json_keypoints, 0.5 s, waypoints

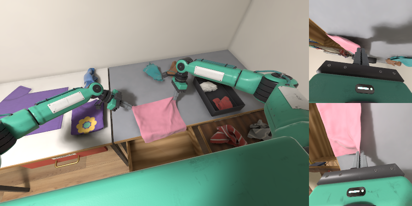R 590 -242 871, -24 21 -95, 97 2 -24, 2. L 583 35 867, -15 -71 -68, 99 -16 -5, 2. Base. Head -12 54. Camera 128 -16 1507, 57 -12 -81, -21 -98 0
{"right": {"points": [618.4, -266.4, 985.2, 579.5, -241.9, 873.8, 600.8, -241.4, 868.6]}, "left": {"points": [601.1, 120.8, 949.6, 593.6, 33.5, 866.9, 571.9, 37.1, 868.0]}, "base": [0.0, 0.0, 0.000], "head": [-0.211, 0.942]}

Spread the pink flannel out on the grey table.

{"right": {"points": [615.7, -264.0, 1022.9, 578.8, -240.0, 910.7, 601.2, -239.5, 905.8]}, "left": {"points": [598.5, 119.8, 951.2, 594.4, 28.6, 872.4, 571.3, 32.2, 872.8]}}
